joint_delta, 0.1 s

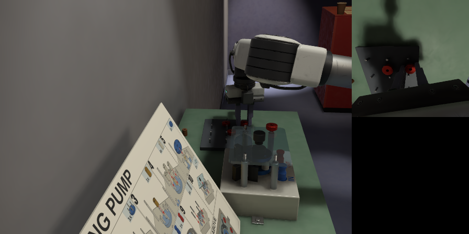R joints -11 102 100 101 79 78 -12, 641 -317 877, -1 1 -100, -97 -25 1, 24. Torso joints 622. Base. Camera 645 715 1348, 19 -90 -40, -98 -18 -5

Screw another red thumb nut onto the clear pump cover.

R489517482504481514491476 B500500500
